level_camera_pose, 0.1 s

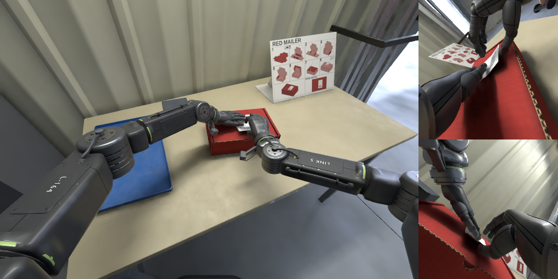R 147 447 485, -8 69 72, -8 -72 68, 23, tips 13 19 104, 18 54 105, 3 54 105, -10 55 102, -23 56 92. L 79 506 517, 18 98 11, -83 21 -51, 26, tips 46 -87 62, 23 -120 81, 4 -130 84, -15 -123 81, -33 -103 72. Base. Head 0 47. Camera 1335, 0 73 68, 100 0 0
R537612371492569572492428568023t500500500i500500500m500500500r500500500l500500500 L520626379518598511417521449026t500500500i500500500m500500500r500500500l500500500 B500500500 E500500

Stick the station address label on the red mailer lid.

R537612367492569572492428568018t500505500 L520627379516598510417519448011i501502502m500510510r500501501l500501501 E499500
